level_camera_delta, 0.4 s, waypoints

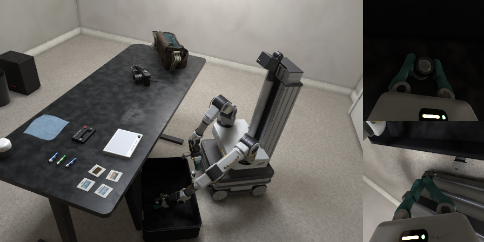R 245 1333 1233, 21 87 -45, -35 50 79, 0. L -10 1536 1079, -82 57 9, 11 0 99, 32. Camera 1578, 6 61 79, 99 -10 0

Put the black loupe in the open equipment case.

R500500500 L500500500499500500530
